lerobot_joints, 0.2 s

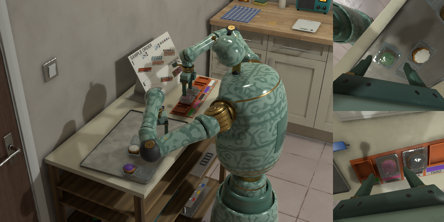R joints 129 50 -117 120 129 -92 87, 448 -224 81, 0 0 -100, 8 -100 0, 79. L joints 78 55 -57 131 140 -139 -112, 402 233 79, 0 0 -100, 83 55 0, 88. Torso joints 236. Base. Camera -431 1733 1275, 39 -76 -53, -89 -45 -1
{"right_j1.pos": 128.6, "right_j2.pos": 50.2, "right_j3.pos": -116.7, "right_j4.pos": 119.8, "right_j5.pos": 128.8, "right_j6.pos": -92.0, "right_j7.pos": 87.4, "right_grip.pos": 72, "left_j1.pos": 78.3, "left_j2.pos": 55.0, "left_j3.pos": -57.1, "left_j4.pos": 130.6, "left_j5.pos": 140.4, "left_j6.pos": -138.7, "left_j7.pos": -112.1, "left_grip.pos": 80, "t1.pos": 236.5, "forward.pos": 0.0, "left.pos": 0.0, "turn_left.pos": 0.0}

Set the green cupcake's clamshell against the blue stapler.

{"right_j1.pos": 128.6, "right_j2.pos": 50.2, "right_j3.pos": -116.7, "right_j4.pos": 119.8, "right_j5.pos": 128.8, "right_j6.pos": -92.0, "right_j7.pos": 87.5, "right_grip.pos": 72, "left_j1.pos": 78.2, "left_j2.pos": 55.2, "left_j3.pos": -56.8, "left_j4.pos": 130.7, "left_j5.pos": 140.7, "left_j6.pos": -138.8, "left_j7.pos": -128.6, "left_grip.pos": 80, "t1.pos": 236.3, "forward.pos": 0.0, "left.pos": -0.1, "turn_left.pos": 0.0}
